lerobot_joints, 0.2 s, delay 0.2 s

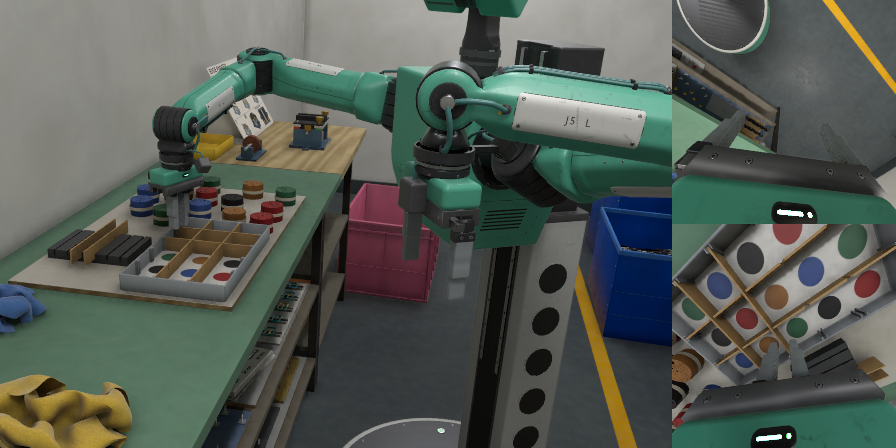R joints 99 49 -106 104 -87 79 -75, 579 -257 88, 0 0 -100, 78 62 0, 17. L joints 31 108 -16 126 113 -94 30, 357 466 268, 0 0 -100, 0 100 0, 110. Torso joints 571. Base. Camera 726 1153 594, -32 -89 -34, -95 32 5
{"right_j1.pos": 98.5, "right_j2.pos": 48.8, "right_j3.pos": -106.2, "right_j4.pos": 103.7, "right_j5.pos": -86.8, "right_j6.pos": 79.3, "right_j7.pos": -74.9, "right_grip.pos": 15, "left_j1.pos": 31.5, "left_j2.pos": 108.1, "left_j3.pos": -15.6, "left_j4.pos": 126.1, "left_j5.pos": 112.6, "left_j6.pos": -94.2, "left_j7.pos": 29.6, "left_grip.pos": 100, "t1.pos": 570.8, "forward.pos": 0.0, "left.pos": 0.0, "turn_left.pos": 0.0}

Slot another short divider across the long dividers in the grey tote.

{"right_j1.pos": 97.8, "right_j2.pos": 46.7, "right_j3.pos": -105.8, "right_j4.pos": 96.9, "right_j5.pos": -86.2, "right_j6.pos": 79.4, "right_j7.pos": -62.1, "right_grip.pos": 15, "left_j1.pos": 31.6, "left_j2.pos": 108.2, "left_j3.pos": -15.9, "left_j4.pos": 126.2, "left_j5.pos": 112.5, "left_j6.pos": -94.0, "left_j7.pos": 29.6, "left_grip.pos": 100, "t1.pos": 572.1, "forward.pos": -0.1, "left.pos": -0.1, "turn_left.pos": 0.0}
